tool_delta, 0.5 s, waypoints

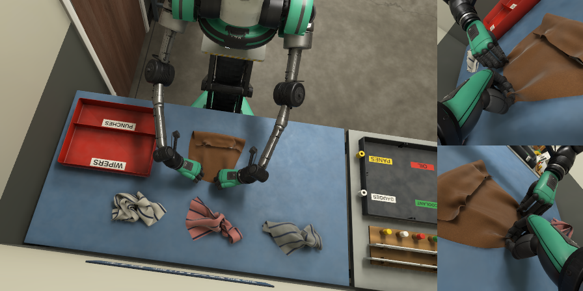R -24 1250 353, 3 100 -1, 97 -3 -23, 0, tips 16 47 119, 21 60 123, 4 59 123, -13 60 122, -28 62 109. L 113 1249 319, -3 100 -1, 100 3 -9, 0, tips 16 -45 120, 21 -59 124, 4 -60 123, -13 -59 122, -28 -61 109. Base. Camera 2083, 6 93 36, 100 -7 0

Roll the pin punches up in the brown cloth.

R500503504500500500500t502515492i499487496m500496499r500498500l500497500 L500497504500500500500t502483492i500514495m500506498r500503500l501502500 B500500500
